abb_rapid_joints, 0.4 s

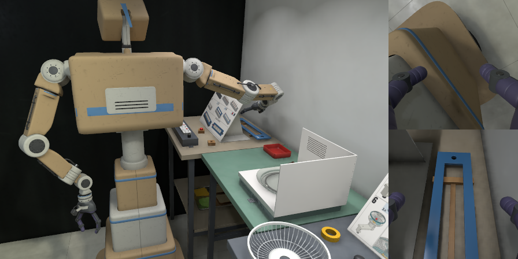R joints -21 63 56 42 -70 14 109, 302 -749 985, 84 0 -54, 0 -100 0, 106, tips 0 -62 146, 0 61 147. L joints -21 25 -59 74 -5 -45 -57, -57 224 580, -18 -2 -98, 53 84 -11, 58, tips 0 38 146, 0 -37 147. Torso joints 576. Base. Camera -1195 49 1454, 91 -26 -34, -27 -96 1
T_ROB_R: MoveAbsJ [-21.3,63.3,55.8,41.7,-69.6,14.3,109.3], vmax, fine, tool0;
T_ROB_R: g_MoveTo 106.1;
T_ROB_R: Set_thumb [0.0,-61.8,146.2];
T_ROB_R: Set_index [0.0,60.9,146.6];
T_ROB_L: MoveAbsJ [-20.9,25.2,-58.6,73.6,-5.1,-45.0,-57.3], vmax, fine, tool0;
T_ROB_L: g_MoveTo 58.1;
T_ROB_L: Set_thumb [0.0,37.7,146.3];
T_ROB_L: Set_index [0.0,-37.0,146.7];
Set_torso [575.9];
Set_base [0.0,0.0,0.0];

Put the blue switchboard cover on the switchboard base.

T_ROB_R: MoveAbsJ [-10.3,66.1,27.8,27.5,-59.1,30.9,107.6], vmax, fine, tool0;
T_ROB_R: g_MoveTo 106.2;
T_ROB_R: Set_thumb [0.0,-61.2,146.2];
T_ROB_R: Set_index [0.0,60.6,147.0];
T_ROB_L: MoveAbsJ [-20.9,25.2,-58.6,73.5,-5.0,-45.0,-57.3], vmax, fine, tool0;
T_ROB_L: g_MoveTo 58.8;
T_ROB_L: Set_thumb [0.0,38.3,145.9];
T_ROB_L: Set_index [0.0,-38.1,146.7];
